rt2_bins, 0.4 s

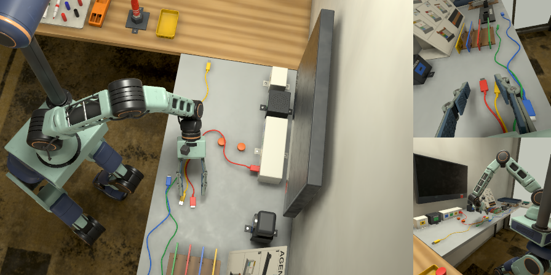R 469 150 61, 46 -64 -62, -81 -58 0, 61. Base. Camera 735 -241 1721, -18 32 -93, 83 56 3

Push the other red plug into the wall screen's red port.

0 132 125 117 128 128 127 205 128 128 128
